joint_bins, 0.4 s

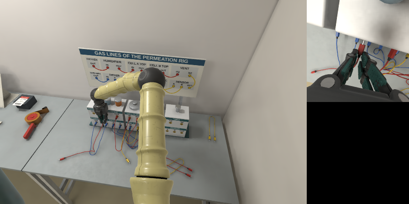R joints 112 21 39 84 -58 -53 69, 851 -139 1026, 0 1 -100, -46 -89 0, 13. Torso joints 819. Camera -8 -194 1945, 69 -25 -68, -32 -95 3

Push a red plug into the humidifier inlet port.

125 128 129 119 131 126 121 0 128
